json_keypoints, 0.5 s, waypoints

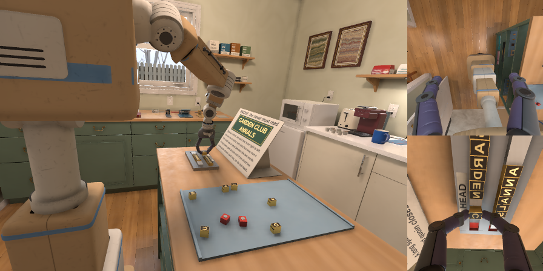R 398 -531 43, 17 0 -99, -1 100 0, 18, tips 0 -17 145, 0 18 146. L 401 89 401, 0 0 -100, 0 -100 0, 126, tips 0 75 146, 0 -74 147. Base. Camera -535 -234 416, 92 -28 -27, -28 -96 6
{"right": {"points": [377.5, -531.7, 161.0, 398.2, -550.2, 42.7, 398.0, -512.1, 42.8], "thumb": [0.0, -17.1, 145.3], "index": [0.0, 17.6, 145.9]}, "left": {"points": [400.9, 88.7, 521.3, 400.6, 15.9, 401.2, 400.6, 162.0, 401.4], "thumb": [0.0, 74.6, 146.0], "index": [0.0, -74.1, 146.5]}, "base": [0.0, 0.0, 0.000]}

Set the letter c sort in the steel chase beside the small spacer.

{"right": {"points": [374.4, -531.6, 151.4, 395.0, -542.7, 33.2, 394.9, -519.7, 33.2], "thumb": [0.0, -2.5, 139.2], "index": [0.0, -3.9, 136.9]}, "left": {"points": [400.6, 88.7, 521.4, 400.5, 15.9, 401.2, 400.5, 162.0, 401.5]}}
